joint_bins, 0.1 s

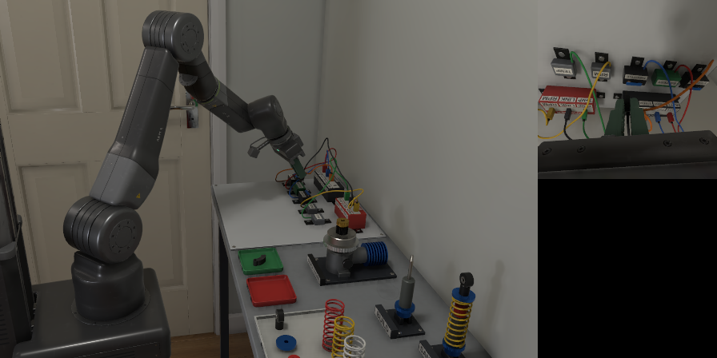R joints -39 39 85 -30 32 53, 614 295 933, 50 7 -86, -13 99 0, 8. Torso joints 401. Base. Camera 68 -1015 1503, 30 87 -39, 95 -32 2

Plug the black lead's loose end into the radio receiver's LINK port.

129 134 127 92 125 168 0 128 128 128 128
